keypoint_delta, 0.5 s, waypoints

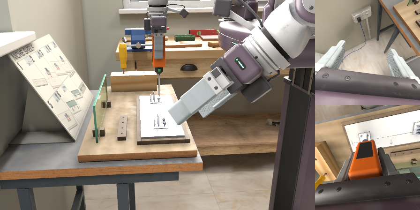R 0 194 1047, -1 100 0, 7 0 -100, 46. L 54 174 455, -69 69 19, 47 24 85, 94. Base. Camera 1190, 0 34 94, 100 1 0

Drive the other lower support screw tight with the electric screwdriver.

R500509500500500490499500509 L501500500 B500500500
